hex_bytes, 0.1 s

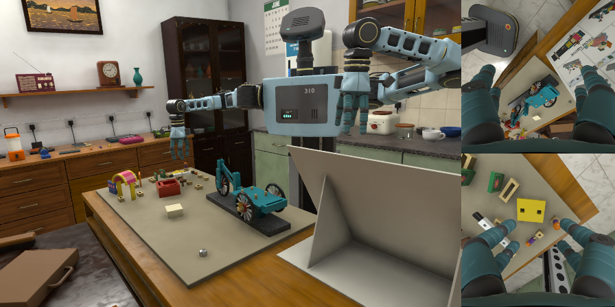R -246 308 1315, 0 100 -3, 16 3 99, 58, tips 18 -37 131, 19 37 131, -19 37 131, -19 -37 131. L 301 123 763, -8 100 2, -18 0 -98, 112, tips 19 66 131, 19 -66 131, -19 -66 131, -19 66 131. Base. Camera 404, -1 23 97, 100 6 0

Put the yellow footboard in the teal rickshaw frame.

8117FB8138887EF962799800800800800800800800800800800800800800800800800800800000800800800800800800800800800800800800800800800
